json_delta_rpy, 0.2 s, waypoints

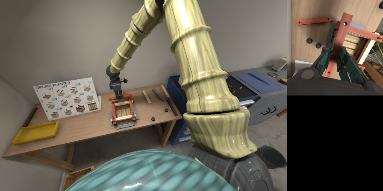R 722 -125 180, 0 0 -100, -97 23 0, 21. Base. Head -27 46. Camera 122 -37 782, 62 -32 -72, -45 -89 0

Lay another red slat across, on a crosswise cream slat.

{"arm": {"position": {"x": 0.0, "y": 0.4, "z": -10.0}, "grip": 0.00}}
